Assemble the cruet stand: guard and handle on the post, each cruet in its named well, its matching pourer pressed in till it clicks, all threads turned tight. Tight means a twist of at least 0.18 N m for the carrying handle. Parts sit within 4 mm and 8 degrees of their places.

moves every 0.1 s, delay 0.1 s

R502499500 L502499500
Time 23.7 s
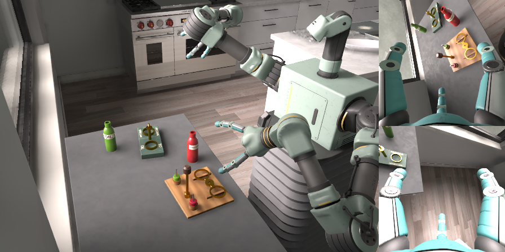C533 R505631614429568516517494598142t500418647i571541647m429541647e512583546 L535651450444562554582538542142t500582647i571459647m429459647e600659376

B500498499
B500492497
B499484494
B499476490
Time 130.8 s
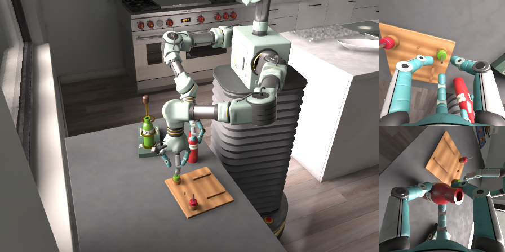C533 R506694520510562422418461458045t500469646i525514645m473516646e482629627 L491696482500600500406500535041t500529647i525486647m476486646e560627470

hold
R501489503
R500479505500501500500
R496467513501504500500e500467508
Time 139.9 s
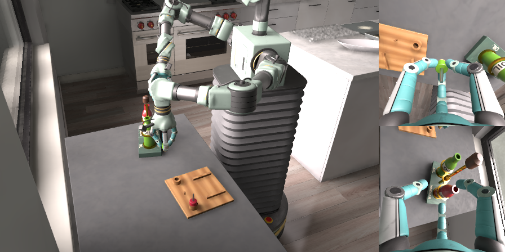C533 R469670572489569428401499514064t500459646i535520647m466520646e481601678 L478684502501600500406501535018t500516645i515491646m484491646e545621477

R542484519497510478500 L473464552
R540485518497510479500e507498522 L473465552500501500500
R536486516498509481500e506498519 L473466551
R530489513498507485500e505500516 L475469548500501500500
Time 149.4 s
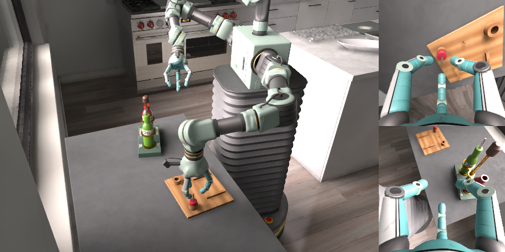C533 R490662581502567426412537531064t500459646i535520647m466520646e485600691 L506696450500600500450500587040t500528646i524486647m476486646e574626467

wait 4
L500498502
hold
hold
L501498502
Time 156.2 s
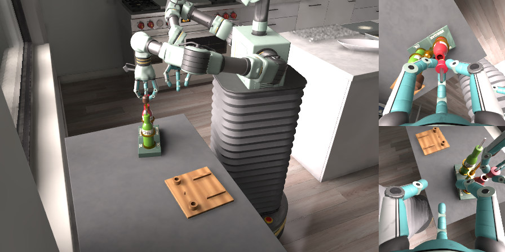C533 R490662581502567426412537531064t500459646i535520647m466520646e485600691 L455668564500600500485500599018t500517645i515491645m484491645e509608518

hold
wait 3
L501499499
L502499498
hold
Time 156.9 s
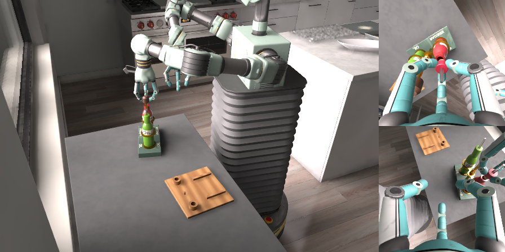C533 R490662581502567426412537531064t500459646i535520647m466520646e485600691 L455669564500600500485500599018t500517645i515491645m484491645e509608518

Lt500472482m537522466
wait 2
L501500499499500500500
L500502498499500499500
L499503498498500499500
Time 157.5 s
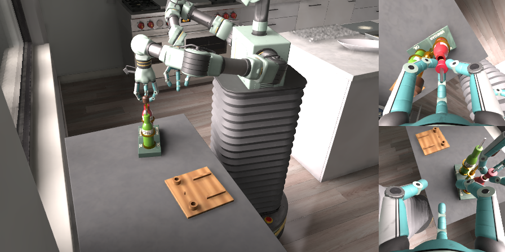C533 R490662581502567426412537531064t500459646i535520647m466520646e485600691 L455669564500600499485501599018t500517645i515491645m484491645e509608518

L499504499
L500505500
L501506500
L502506500
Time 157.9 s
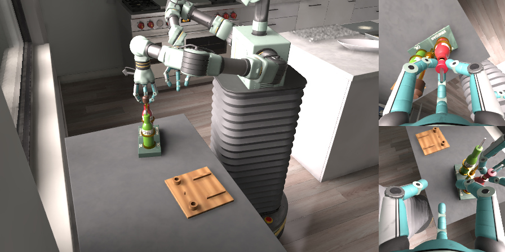C533 R489662581502567426412537531064t500459646i535520647m466520646e485600691 L455671563501600498485502599018t500517645i515491645m484491645e508609519

L502506500
L502506499
L502507499
L502509499
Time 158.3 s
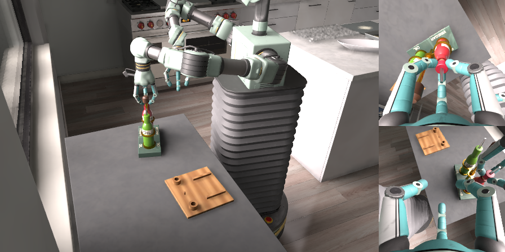C533 R490662581502567426412537531064t500459646i535520647m466520646e485600691 L455672563500600498485502599018t500517645i515491645m484491645e508610518

L501510499
L501511499
L502511499
L502512499
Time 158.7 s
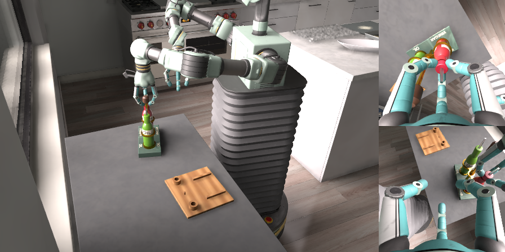C533 R490662581502567426412537531064t500459646i535520647m466520646e485600691 L455674563500600498485502599018t500517645i515491645m485491645e508611518

L502514499t500471481i464521469m537521469
L502516499
L502518499
L502519498
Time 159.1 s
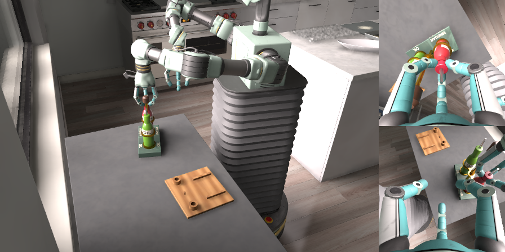C533 R490662581502567426412537531064t500459646i535520647m466520646e485600691 L455674563499600498485502599018t500516644i515491645m485491645e508611518

L501520498
L502520498
L502522498
L502524498
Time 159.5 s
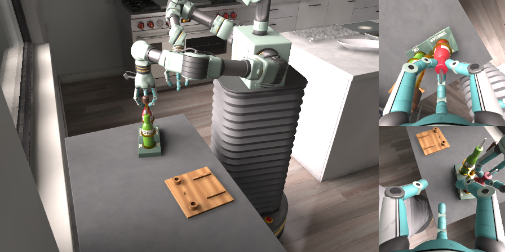C533 R490662582502567426412537531064t500459646i535520647m466520646e485600691 L455675564499600498485501599018t500516644i515491645m485490645e508612518

L499500499500500500500
L500500498500500499500
hold
hold
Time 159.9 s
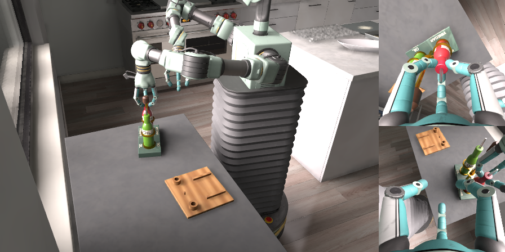C533 R489662581502567426412537531064t500459646i535520647m466520646e485600691 L454675563500600498484502599018t500516644i515491645m485491645e508611518

hold
hold
L503500499500501499500
L503497499
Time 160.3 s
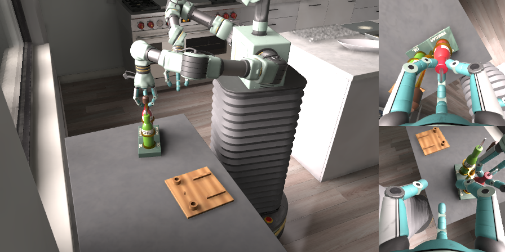C533 R490662581502567426412537531064t500459646i535520647m466520646e485600691 L454675563500600498485501599018t500516644i515491645m485491645e508611518

L502495499
L502494500
L502494500
hold
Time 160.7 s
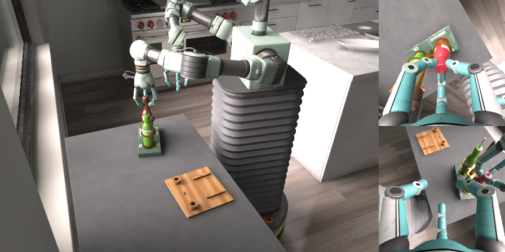C533 R489662581502567426412537531064t500459646i535520647m466520646e485600691 L455674563501600498485502599018t500516644i515491645m485491645e508611518

hold
hold
hold
L501501500
L502503500t500477487i471517479m530517478
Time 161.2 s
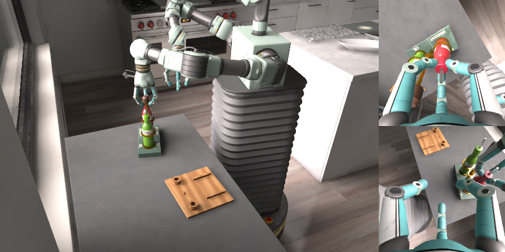C533 R489662581502567426412537531064t500459646i535520647m466520646e485600691 L455674563501600499485502599018t500516644i515491645m485491645e508610518

L502503500t500492496i489506494m511507494
Lt500501500i501500500m499500500
Lt500502500i501499500m498499500
Li501499500
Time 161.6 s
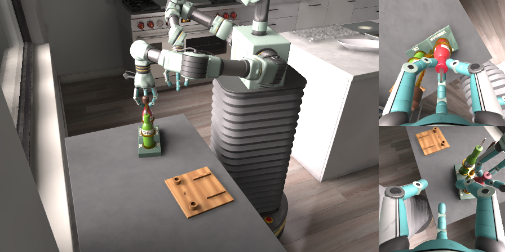C533 R490662581502567426412537531064t500459646i535520647m466520646e485600691 L455675563501600498485502599022t500519645i517491646m483490646e508611518

hold
L501498500t500503500i502498500m498498500
L502488500t500509500i507495500m493496500
L502476500t500510501i508495501m492496501
L503464500500500502500t500506501i506497501m494497501
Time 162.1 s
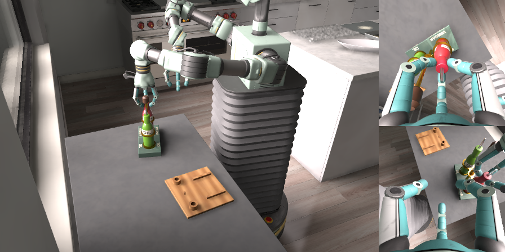C533 R489662581502567426412537531064t500459646i535520647m466520646e485600691 L455673563501600498485502599033t500525645i521488646m479487646e508609518

L505458500500500505500t500502501
L513456500500500510500
L521457499501500514500
L528462498501500516500
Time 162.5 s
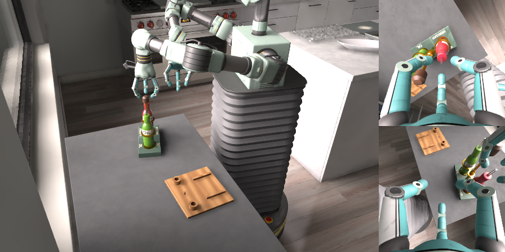C533 R490662581502567426412537531064t500459646i535520647m466520646e485600691 L456662563496600498485501599042t500529646i525486647m475485647e511603517

L531469497501500515500
L530476498501500512500
L526481499501500510500
L520486499501500507500
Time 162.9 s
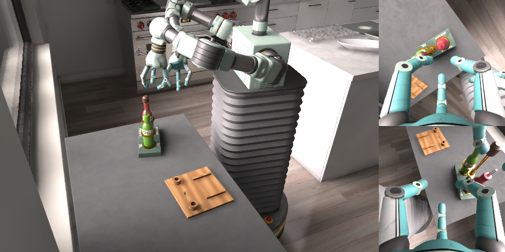C533 R490662581502567426412537531064t500459646i535520647m466520646e485600691 L465651563479598499485498599042t500529646i525486647m475485647e520597507

L514490500500500505500
L509494500500500503500
hold
L502498500
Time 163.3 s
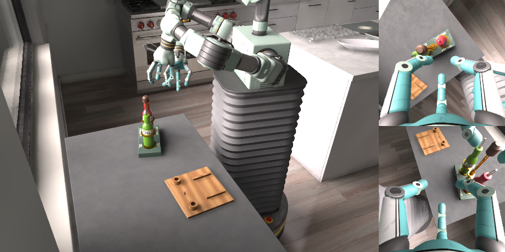C533 R490662581502567426412537531064t500459646i535520647m466520646e485600691 L470647563471596499486496599042t500529646i525486647m475485647e524595503

hold
hold
hold
hold
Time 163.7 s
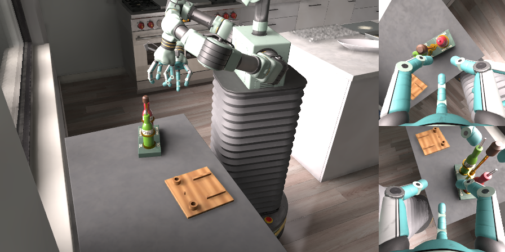C533 R490662581502567426412537531064t500459646i535520647m466520646e485600691 L470647562471596500486496599042t500529646i525486647m475485647e524595503

L501499501
hold
hold
hold
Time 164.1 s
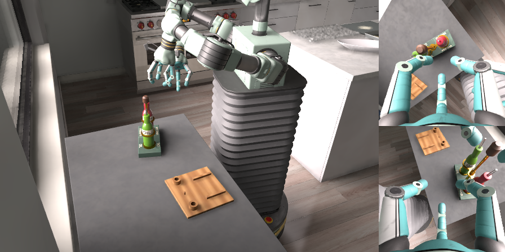C533 R490662581502567426412537531064t500459646i535520647m466520646e485600691 L470647563471596500486496599042t500529646i525486647m475485647e524595503

done
